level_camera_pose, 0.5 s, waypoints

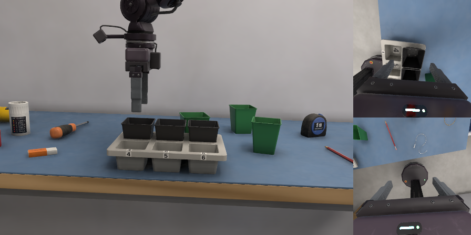R 508 -95 535, 0 100 0, 99 0 -14, 110. L -80 122 724, 0 100 0, 3 0 100, 98. Camera 247, 1 21 98, 100 -3 0
R627476384500600500599500486110 L480530431500600500503500600098

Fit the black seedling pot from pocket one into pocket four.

L479539431500600500506500600098
